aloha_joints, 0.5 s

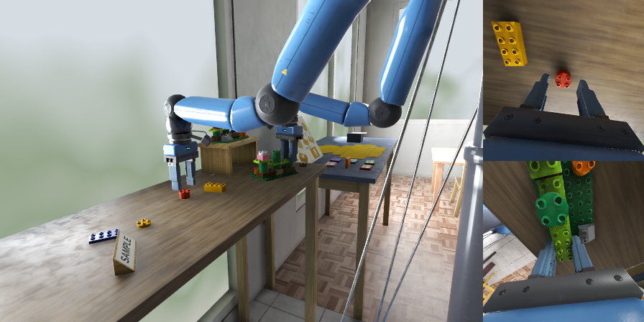R joints -8 7 99 0 -106 112, 476 -162 968, 1 0 -100, 97 -25 1, 31. L joints 4 26 69 0 -96 3, 590 255 954, 0 0 -100, -13 99 0, 50. Torso joints 828. Base. Camera -88 787 1198, 63 -75 -21, -77 -64 -4
[0.074, 0.457, 1.210, -0.004, -1.669, 0.052, 0.54, -0.134, 0.130, 1.726, -0.001, -1.848, 1.952, 0.33, 0.828, 0.000, 0.000, 0.000]

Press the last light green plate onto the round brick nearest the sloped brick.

[0.075, 0.462, 1.128, -0.004, -1.591, 0.055, 0.54, -0.134, 0.132, 1.723, 0.000, -1.854, 1.952, 0.00, 0.828, 0.000, 0.000, 0.000]
